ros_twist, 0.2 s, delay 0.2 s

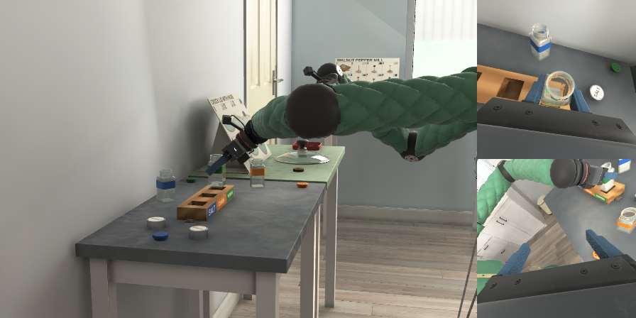R 650 -46 1006, -9 87 -49, 91 -13 -39, 110. L 890 226 851, 74 13 -65, 17 -98 0, 43. Camera 112 1831 1188, 39 -90 -17, -92 -40 -1

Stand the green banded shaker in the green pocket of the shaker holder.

right_twist: {linear: {x: 0.000, y: 0.000, z: 0.000}, angular: {x: 0.00, y: 0.00, z: 0.00}}
right_gripper: {position: 0.110}
left_twist: {linear: {x: 0.001, y: 0.001, z: -0.021}, angular: {x: 0.00, y: 0.00, z: 0.00}}
left_gripper: {position: 0.033}
